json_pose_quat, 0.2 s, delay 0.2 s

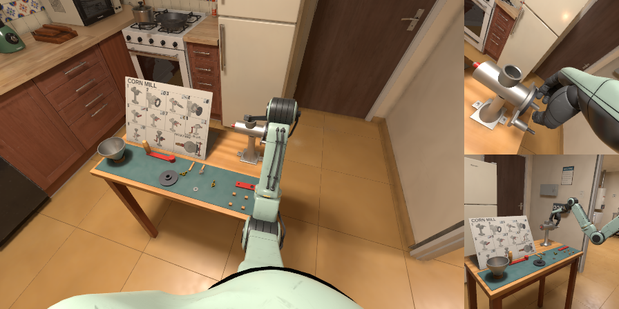R 699 215 185, 15 0 -99, 96 25 15, 30, tips 20 32 149, 32 81 150, 8 80 149, -13 49 79. Base. Head 31 49. Camera 97 41 739, 56 34 -75, 52 -85 0
{"arm": {"position": [0.699, 0.215, 0.185], "rotation": [0.060, 0.611, 0.788, 0.048], "gripper": 0.030, "thumb": [0.020, 0.032, 0.149], "index": [0.032, 0.081, 0.150], "middle": [0.008, 0.080, 0.149], "ring": [-0.013, 0.049, 0.079]}, "base": [0.000, 0.000, 0.000], "head": [0.549, 0.851]}

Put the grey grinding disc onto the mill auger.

{"arm": {"position": [0.688, 0.191, 0.238], "rotation": [0.060, 0.612, 0.787, 0.051], "index": [0.030, 0.081, 0.150], "middle": [0.009, 0.081, 0.150], "ring": [-0.014, 0.049, 0.079]}, "head": [0.547, 0.852]}
